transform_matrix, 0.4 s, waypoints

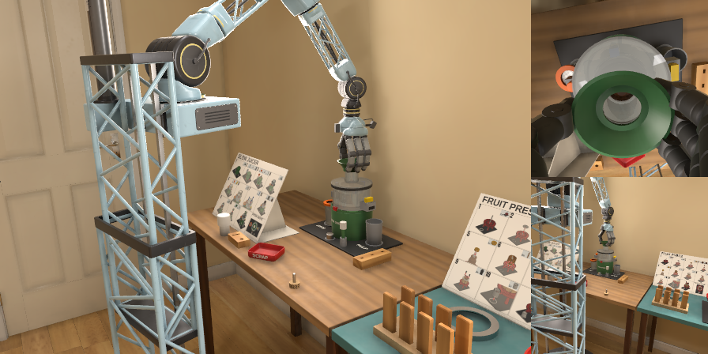R 723 -68 284, -1 1 -100, -42 -91 0, 83, tips 0 -55 176, 30 39 178, 0 51 180, -30 40 178. Camera -668 -1169 707, 64 73 -25, 74 -67 -5
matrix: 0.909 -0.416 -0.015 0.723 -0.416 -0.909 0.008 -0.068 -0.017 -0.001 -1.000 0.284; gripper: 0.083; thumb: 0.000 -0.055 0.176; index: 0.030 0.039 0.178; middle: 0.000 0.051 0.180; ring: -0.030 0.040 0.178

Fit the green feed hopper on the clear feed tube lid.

matrix: 0.909 -0.416 -0.014 0.723 -0.416 -0.909 0.007 -0.068 -0.016 -0.001 -1.000 0.284; gripper: 0.113; thumb: 0.000 -0.075 0.173; index: 0.030 0.052 0.179; middle: 0.000 0.064 0.179; ring: -0.030 0.053 0.179
